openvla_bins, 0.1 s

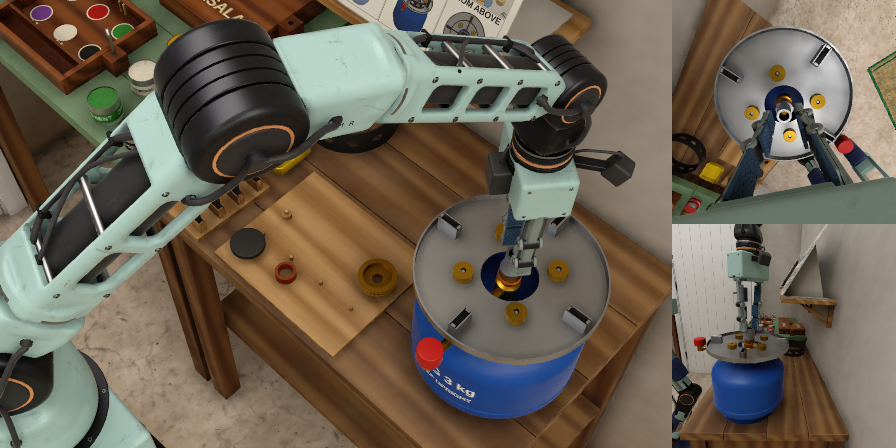R 213 27 1113, 2 57 82, 9 82 -57, 32. Camera 1214, -2 -57 -82

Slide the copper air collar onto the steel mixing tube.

121 123 122 128 127 126 60
